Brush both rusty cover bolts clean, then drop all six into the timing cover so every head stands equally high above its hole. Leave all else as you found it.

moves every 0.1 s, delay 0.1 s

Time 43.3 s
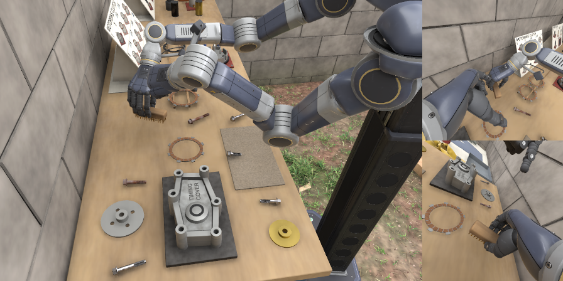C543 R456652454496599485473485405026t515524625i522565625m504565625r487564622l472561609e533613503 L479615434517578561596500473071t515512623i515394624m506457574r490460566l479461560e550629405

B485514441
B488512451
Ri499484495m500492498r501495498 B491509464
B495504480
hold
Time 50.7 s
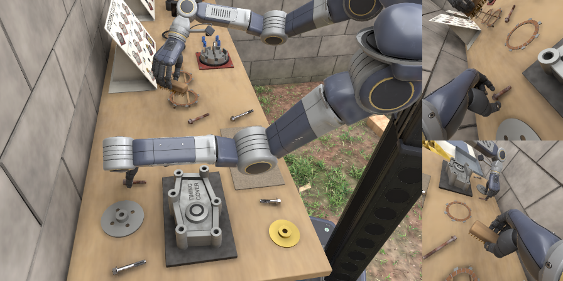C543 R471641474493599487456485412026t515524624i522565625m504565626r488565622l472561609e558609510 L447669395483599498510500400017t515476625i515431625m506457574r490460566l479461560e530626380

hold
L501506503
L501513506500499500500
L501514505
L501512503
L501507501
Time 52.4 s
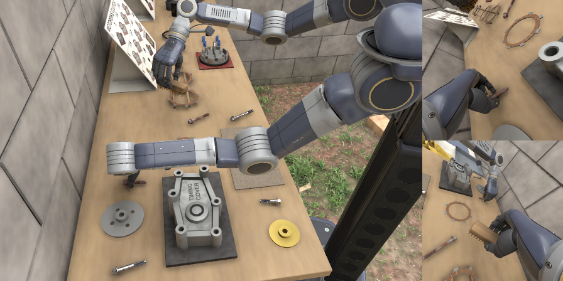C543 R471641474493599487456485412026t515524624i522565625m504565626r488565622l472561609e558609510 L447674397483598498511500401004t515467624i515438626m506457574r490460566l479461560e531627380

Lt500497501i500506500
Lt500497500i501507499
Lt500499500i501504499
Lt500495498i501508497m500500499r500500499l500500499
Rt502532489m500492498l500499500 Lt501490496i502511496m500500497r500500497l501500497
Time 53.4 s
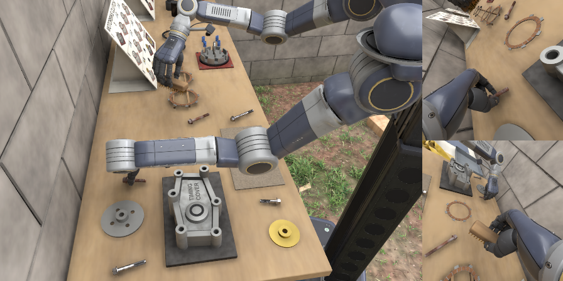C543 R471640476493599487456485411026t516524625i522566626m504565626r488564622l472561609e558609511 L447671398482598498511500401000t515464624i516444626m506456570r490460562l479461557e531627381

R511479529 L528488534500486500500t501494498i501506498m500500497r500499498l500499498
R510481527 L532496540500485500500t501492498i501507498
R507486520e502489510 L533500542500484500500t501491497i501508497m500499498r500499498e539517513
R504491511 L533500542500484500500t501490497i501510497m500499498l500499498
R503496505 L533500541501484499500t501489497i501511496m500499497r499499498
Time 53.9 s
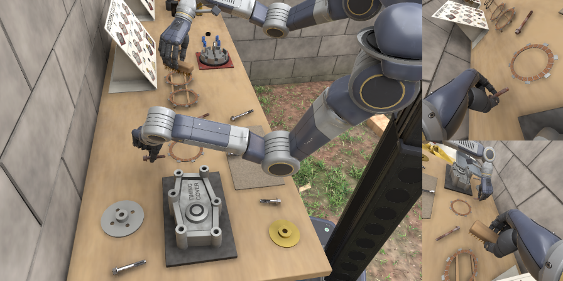C543 R476630491493599486456485412026t516524625i522566626m504565626r488564622l472561609e561604518 L463666419483598493539500408000t515464624i516444626m506456566r491459559l479460554e554638389

L533500541501484500500t502488496i502512496
L533501541500483500500r500499499l500499499
L534500541500483500500r500499499
L534500541501484500500m500500499
L533500541501484500500
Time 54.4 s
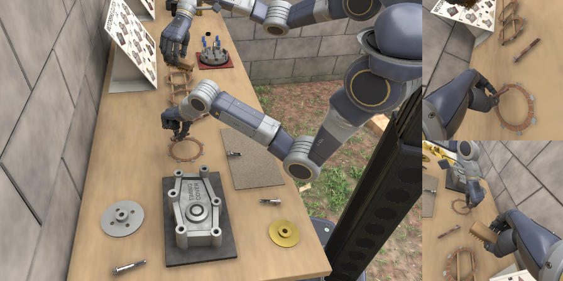C543 R476630491493599486456485412026t516524625i522566626m504565626r488564622l472561609e561604518 L479667440486598489563500422000t516464624i517444626m506455563r490458557l478458552e565642389

L533500541500484499500
L533499542500483499500
L533500541500483500500
L533500541500484500500
L533500541501484500500e506486531
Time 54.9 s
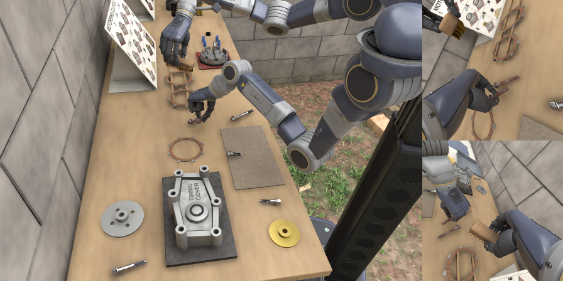C543 R476630491493599487456485412026t516524625i522566626m504565626r488564622l472561609e561604518 L497667463490598485584500445000t516464624i517444626m506455563r490458557l478458551e569640396

Rt501532489m501491497 L533500541501483500500e507483535
L533500540500484500500
L530500537500485500500
L522507526501489500500
L513515514501493500500
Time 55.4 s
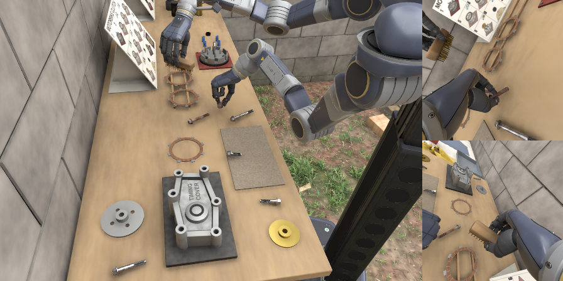C543 R476630492493599486456485412026t516524625i522566626m505565626r488565622l472561609e561604518 L516668488495598483597500475000t516464624i517444626m506455563r490458557l478458551e572629417

L505516505
L502513500500499500500t501492498i500508497r500499499
L500507498t501495499i500506498m500500501r500499500
L500502499m500501502r500500501l500501501
Li501505498m500501503r500501502l500501502
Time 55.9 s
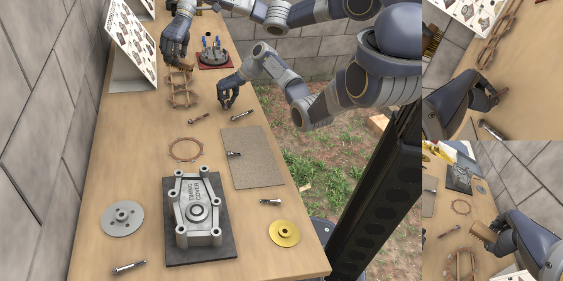C543 R476630491493599487456485412026t516524625i522566626m505565626r488565622l472561609e561604518 L518674490496598483598501480000t515464624i516444626m506455563r490457556l478458551e572628418

Lt502492498i501506498
Lt502491497i501507498m500500501
Lt502490497i501508498m500499499r500499499l501500499
R500499498 Lt502489497i502510497m500499498
Lt502488496i502511496r500499498l500499498
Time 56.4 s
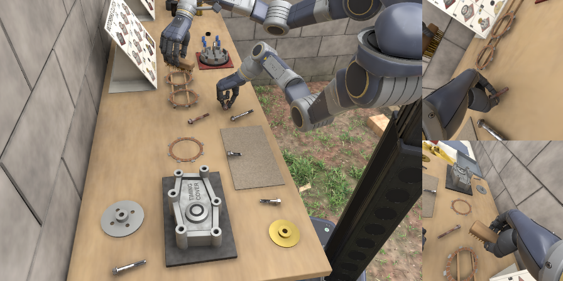C543 R476630491493599487456485412026t516524625i522566626m505565626r488565622l472561609e561604518 L518674490496598483598501480000t516464624i516444626m506456565r490458558l478459553e572627418

hold
Rt500532489r500495498l501500499 Lm500500499
hold
hold
R501495499 L501500498t501494498i501506498
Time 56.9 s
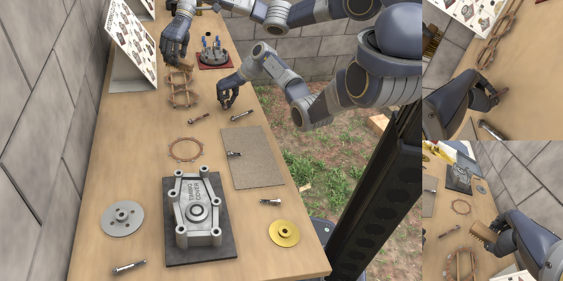C543 R476630491493599487456485412026t515524625i522566626m505565626r487565621l473561609e561604518 L518674490496598483598501480000t516464624i516444626m506455563r490457556l478458551e572627418

R501489499m500491496l499501501 Lt500501500i500501500
R501480498 L501499499t500502500i500499500
R501474498 L501498499t500502500i500497500
R501478498 L501492499t500503500i499496500m500500501
R501486498 L501484499501499500500t500507500i499490500m500500502r500501502l500501501
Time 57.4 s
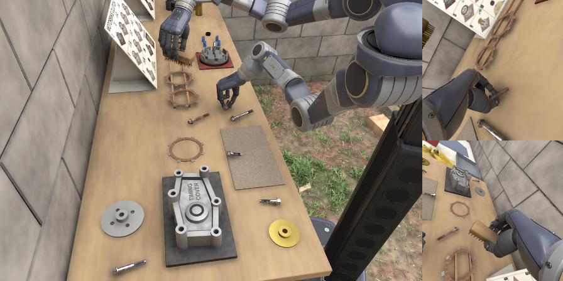C543 R476622491493599487456485412026t515524624i522566625m505565626r487565621l473562609e560601519 L518674490496598483598500480003t515467624i516443626m506455563r490457556l478458551e572627418

R501493498 L501476499504499499500t500509500i499489500m500503504r500501504l501502505
R501497499r501496499l501499500 L502472498508500498500t500507500m500502505l500501503
L502480495512501497500m500500503r500501506l501502504
L502491494515500497500m500500503l501502503
L501496493516500497500m500500502r500501505
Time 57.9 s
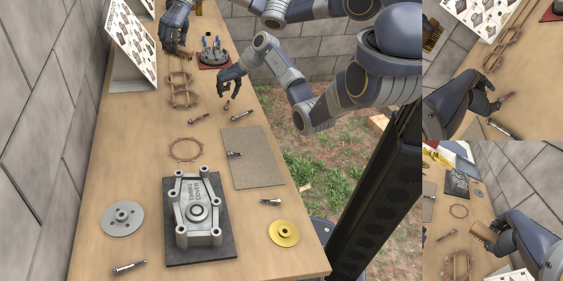C543 R476619491493599486456485412026t515524624i522566625m505565626r488565622l473561609e559599519 L519663490499600494598500480016t515475624i515431626m506457568r490459561l478460555e573630415

L501498493517500496500m500500502r500500502l500500502
L502499493517500496500m500500502r500500502
L502500493516500496500m500500502l500500501
L501505494516500497500m500500502l500500501
L500512495516500497500m500500502l500500501
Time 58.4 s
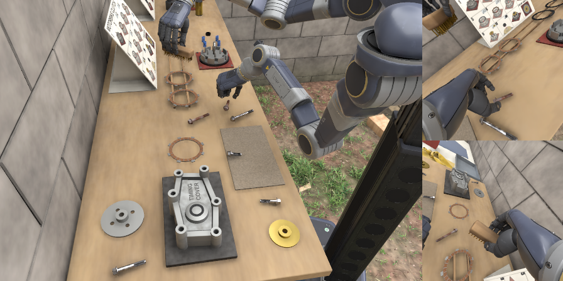C543 R476619491493599486456485412026t515524624i522566625m505565626r488565622l473561609e559599519 L520662488505597525598500480017t515476624i515430626m506457571r490459566l479461558e576638402

L500514496513500497500m500500502
L500512497509500498500m500500502
L501506498505500499500m500499502
hold
hold
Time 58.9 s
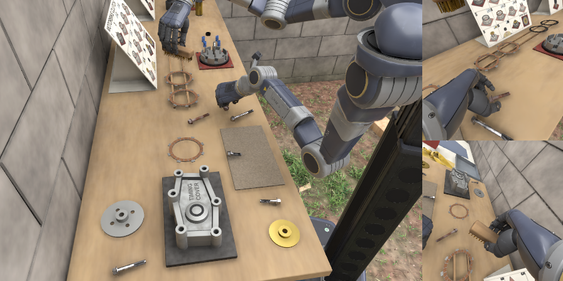C543 R476619491493599487456485412026t515524624i522566625m505565626r488565622l473561609e559599519 L519668488509589544598500480017t515476624i515430626m507457574r490459566l478461559e577642391

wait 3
L500500498
hold
Rt501531489m500492497l501499499 L500500498
hold
hold
L500503500
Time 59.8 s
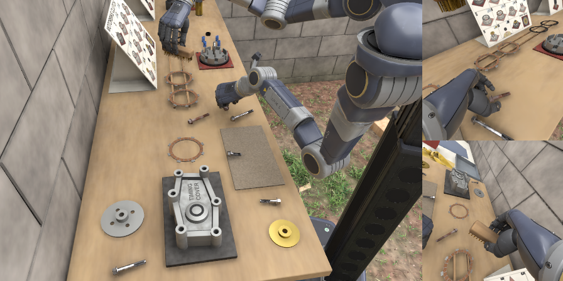C543 R476619491493599486456485412026t515524624i522566626m504565626r488565622l474560609e559599519 L519668487509589545598500480018t515476624i515431626m507456574r490459566l478461559e577642391

L500507502
L499510503
L499512503
L499511502
L500507500
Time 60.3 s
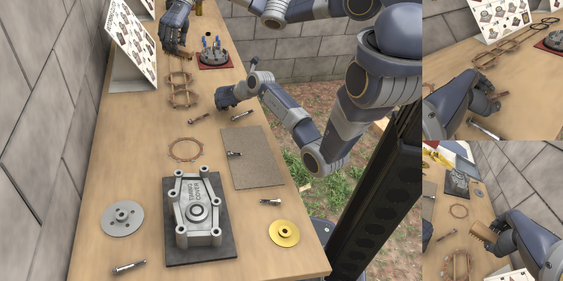C543 R476619491493599486456485412026t515524624i522566626m504565626r488565622l474560609e559599519 L519674489509589544598500480018t515476624i515431626m507456574r490459566l478461559e577642392

L501503499
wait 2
Lt499500500
Lt500496500i500506499
Lt500495500
Li500506500
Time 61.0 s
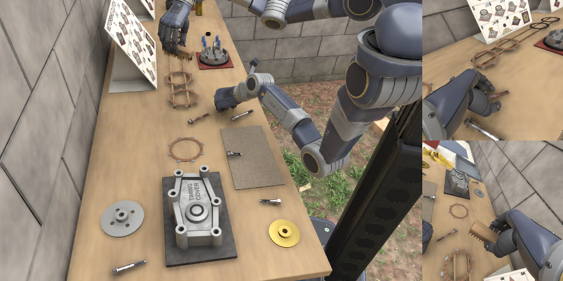C543 R476619491493599487456485412026t515524624i522566626m504565626r488565622l474560609e559599519 L519675489509589545598500480016t516475624i515433625m507456574r490459566l478461559e577642392

Lt499495500i500504500
L500500498t499495500i500504500
Lt499495500i500505500
Lt499494500i500505500
Rl499500500 Lt499494499i501505500
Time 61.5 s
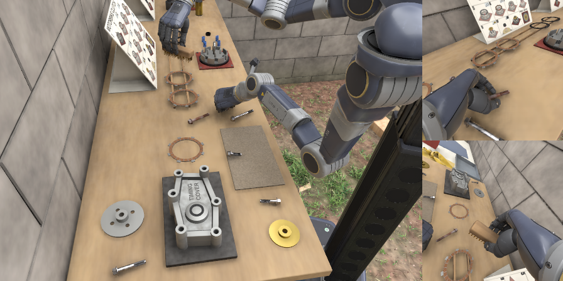C543 R476619491493599486456485412026t515524624i522566626m504565626r488565622l474560609e559599519 L519675489509589545598500480005t516469625i516441626m507456575r490459566l478461559e577642392

Lt499494499i501505500
L501500499t499494500i501505500
Lt499498499i500502499
Lt500494498i501506497m500500498r500500499l501499499
Lt500490496i502511495m500500497r500500497l501500497
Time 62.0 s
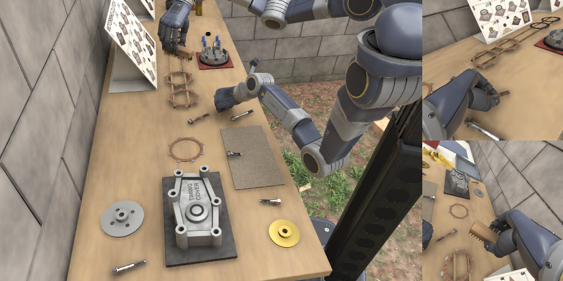C543 R476619491493599487456485412026t515524624i522566626m504565626r488565622l473560609e559599519 L519675489509589545598500480000t516465625i516444626m507456574r490459566l479461559e577642392

R502500499 Lt500492497i501508497
R506503500499499500500 Lt500491497m500500497r500500497l501500497
R512509502498498501500 Lt499495499i500504499m500500497r500500497l500500498
R522517505497497502500 Lt500496499m500500497l500499498
R531524508495496502500 Lm500500497r499500497
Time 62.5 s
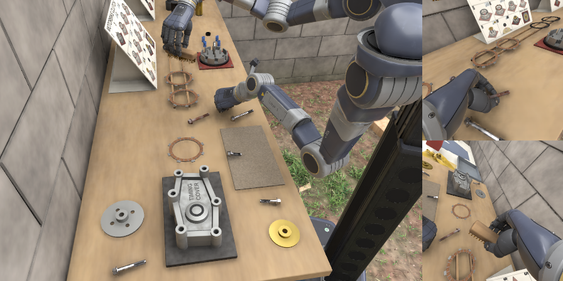C543 R481623493492598484459482411026t515524624i522566626m504565626r488565622l473560609e564605520 L519675489509589545598500480000t516465624i516444625m507456569r491460561l479461555e577642392

R536529509494495502500 Lm500500497r499499498l500499499
R537530510494494502500e531525502
R537530510494494502500
R537531510494494501500
R538531509494494501500
